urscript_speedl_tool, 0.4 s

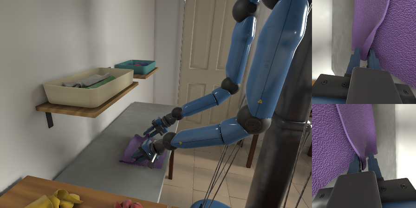R -40 545 929, -78 63 0, -63 -77 14, 20. L -83 545 719, -70 63 34, 63 77 -14, 20. Base. Camera 577, 1 35 94, 100 -2 0

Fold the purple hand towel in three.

speedl(in_tool([0.008, -0.015, -0.048, 0.00, 0.00, 0.00]), a=5) # right
rq_move(189) # right
speedl(in_tool([0.009, 0.013, -0.045, 0.00, 0.00, 0.00]), a=5) # left
rq_move(190) # left
set_base([0.000, 0.000, 0.000])
